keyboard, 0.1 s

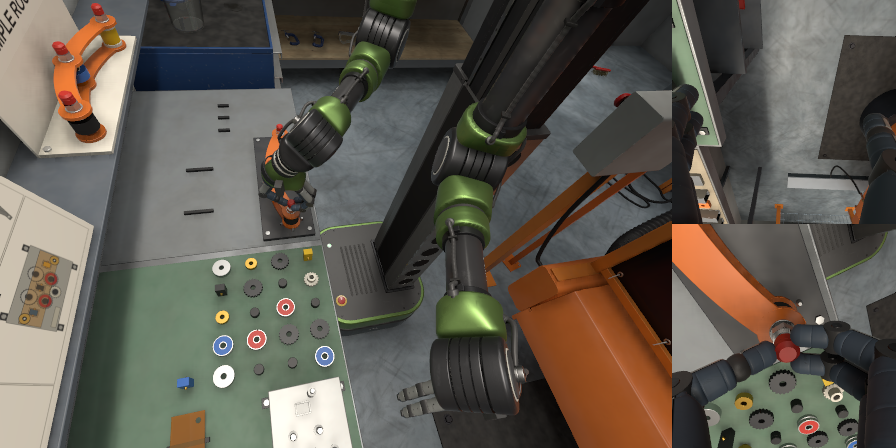R -32 617 428, 12 99 3, 99 -12 -13, 8, tips 0 -13 129, 12 13 131, -12 12 130. L 257 572 32, -1 100 -9, 99 2 13, 126, tips 0 75 145, 12 -74 147, -12 -74 147. Base. Camera 702, 10 84 53, 99 -12 0

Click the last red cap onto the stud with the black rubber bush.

R> f2 x8
